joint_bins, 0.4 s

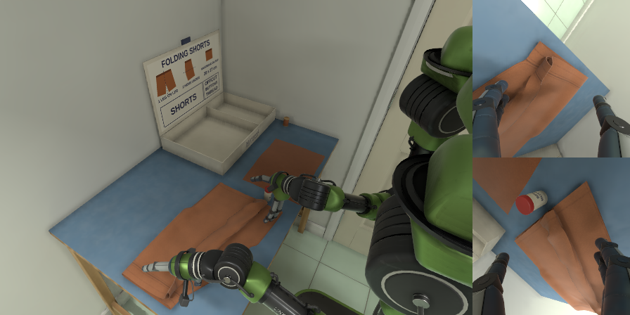R joints -41 -19 132 -59 -76 -105, 435 -98 88, 53 0 -85, -72 53 -45, 126, tips 0 -76 145, 12 74 146, -12 75 146. L joints 2 -16 129 -23 -47 -141, 517 267 81, 53 0 -85, 74 49 46, 126, tips 0 75 145, 12 -74 147, -12 -74 146. Torso joints 548. Base. Camera 189 505 822, 38 -66 -65, -85 -52 2

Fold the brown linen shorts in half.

134 149 123 141 99 121 255 128 128 128 128 128 128 128 128 128 120 149 126 117 78 142 255 128 128 128 128 128 128 128 128 128 128 128 128 128
